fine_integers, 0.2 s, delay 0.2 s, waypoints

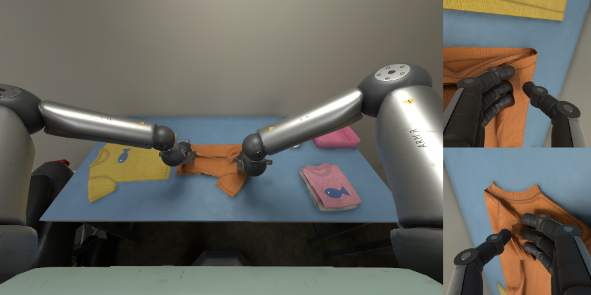R 556 -102 44, 67 0 -74, -74 1 -67, 15, tips 0 -17 145, 23 16 146, 0 15 146, -23 16 146. L 596 162 42, 67 0 -74, 74 -1 67, 13, tips 0 17 145, 23 -12 146, 0 -14 146, -23 -13 147. Base. Head 0 49. Camera 133 1 602, 66 0 -75, 0 -100 0
55642,-10218,4369,-17868,18017,-6917,1497,0,-1721,14463,2303,1556,14643,0,1546,14637,-2303,1566,14637,59553,16232,4161,17958,17870,7000,1338,0,1706,14458,2303,-1195,14623,0,-1401,14646,-2303,-1318,14655,0,0,0,17,8493

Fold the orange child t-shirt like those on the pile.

55411,-10174,4890,-17941,18102,-6832,2578,0,-2397,14479,2303,2246,14643,0,2240,14644,-2303,2252,14636,59361,16230,4711,17964,17892,6990,2240,0,2219,14513,2303,-2079,14656,0,-2043,14693,-2303,-2110,14693,-71,4,1,46,8503
